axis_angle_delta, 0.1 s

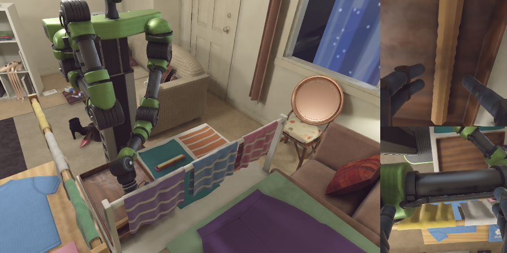R 249 -234 599, 0 0 -100, 100 0 0, 126, tips 0 -75 146, 12 74 147, -12 74 147. L 582 -231 58, 0 1 -100, 100 2 0, 49, tips 0 34 145, 12 -33 147, -12 -33 147. Base. Camera 1206 -457 1004, -62 51 -59, 61 79 5

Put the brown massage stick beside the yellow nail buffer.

right position: 0.0 0.0 0.0; rotation: 0.34 0.94 0.03 0.1
left position: 0.0 0.0 -1.7; rotation: -0.30 -0.84 -0.45 0.1; thumb: 0.0 0.0 0.0; index: 0.0 0.1 0.0; middle: 0.0 0.0 0.0
base: 0.0 0.0 0.0
